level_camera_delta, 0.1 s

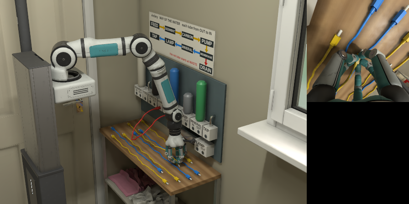R 116 1132 1947, 7 99 -13, -98 4 -20, 10, tips 0 -9 141, 15 -6 144, 7 9 142, -10 15 143, -14 -7 144. Base. Camera 1956, 0 38 93, 100 1 0

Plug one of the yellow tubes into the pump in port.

R498482498501500500503t500517488i468511473m483476476r519473476l530514474 B500500500
